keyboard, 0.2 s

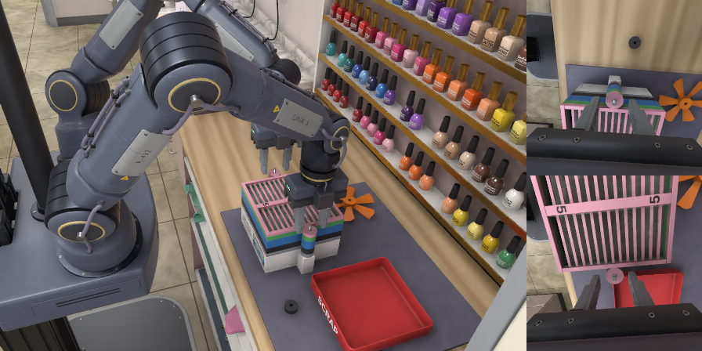R 115 608 634, 0 100 0, 94 0 33, 43. L 47 608 827, 0 100 0, 95 0 32, 43. Base. Camera 755, 2 61 79, 100 -3 0

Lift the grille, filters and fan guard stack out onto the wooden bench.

R> f14 s1 L> f14 w1
